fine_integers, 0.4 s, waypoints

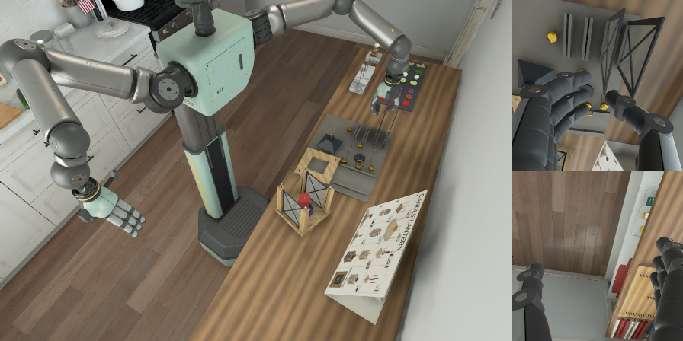R 201 -592 424, 1 0 -100, 91 41 1, 126, tips 0 -75 145, 23 74 147, 0 74 147, -23 74 147. L 556 495 223, 0 -1 -100, 97 26 0, 18, tips 0 18 145, 23 -16 146, 0 -17 146, -23 -17 147. Base. Camera 810 -639 1188, -41 44 -80, 78 62 -6
20110,-59183,42413,17053,26308,36,12610,0,-7533,14508,2303,7365,14673,0,7365,14673,-2303,7366,14673,55618,49476,22334,19094,24838,-67,1788,0,1848,14457,2303,-1646,14602,0,-1710,14613,-2303,-1691,14653,0,0,0

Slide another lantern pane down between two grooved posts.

20134,-59173,42404,17058,26322,37,12610,0,-7528,14510,2303,7360,14675,0,7360,14675,-2303,7360,14675,56300,53902,22079,20155,24027,101,1772,0,1863,14453,2303,-1658,14597,0,-1721,14608,-2303,-1739,14649,17,11,3
